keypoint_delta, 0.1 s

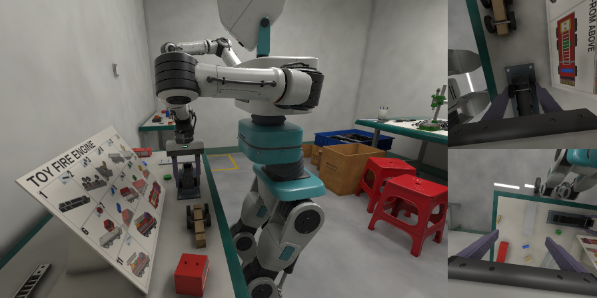R -256 107 1067, 0 100 0, 17 0 -98, 128. L -141 359 712, 1 100 0, -98 1 -18, 66. Base. Camera 395, 0 30 95, 100 1 0

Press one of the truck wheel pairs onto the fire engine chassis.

R500500500 L500507500510500502490500498
